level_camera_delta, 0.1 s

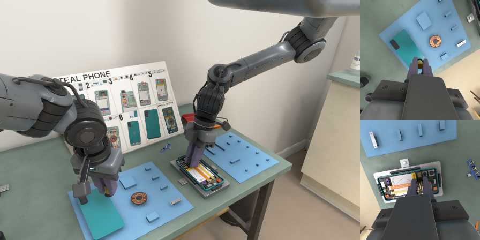R 58 489 635, -21 97 -15, -57 0 82, 16. L -155 420 437, 5 97 25, 98 0 -18, 14. Base. Camera 521, 2 47 88, 100 -4 0

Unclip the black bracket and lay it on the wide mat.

R500502500500500500498 L500500500500500500486
